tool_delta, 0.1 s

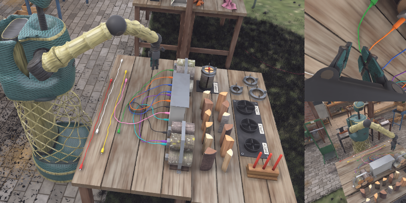R 75 1307 1820, 1 100 0, 25 0 -97, 30. Base. Camera 1405, 3 68 74, 100 -5 0

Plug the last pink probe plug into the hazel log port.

R448512504501499469501 B500500500
